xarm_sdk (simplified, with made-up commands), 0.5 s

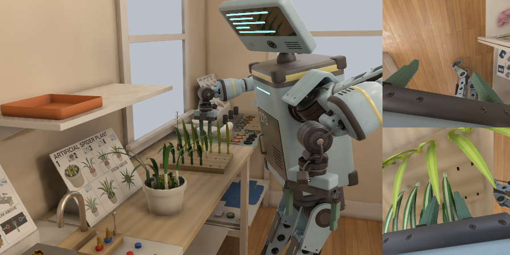R 255 -550 168, 2 3 -100, -88 48 0, 31. L 137 524 227, -1 2 -100, 63 -78 -2, 110. Base. Camera 517 1375 686, -9 -97 -24, -99 10 -2
right.set_servo_cartesian([254.8, -549.7, 167.8, -179.8, 2.1, -118.5])
right.set_gripper_position(242)
left.set_servo_cartesian([137.2, 523.6, 227.1, -178.9, -0.4, 39.0])
left.set_gripper_position(850)
base.move(0.0, 0.0, 0.0)

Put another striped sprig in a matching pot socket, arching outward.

right.set_servo_cartesian([254.9, -549.6, 165.9, -180.1, 1.8, -118.5])
right.set_gripper_position(180)
left.set_servo_cartesian([137.1, 523.6, 227.0, -178.9, -0.4, 39.0])
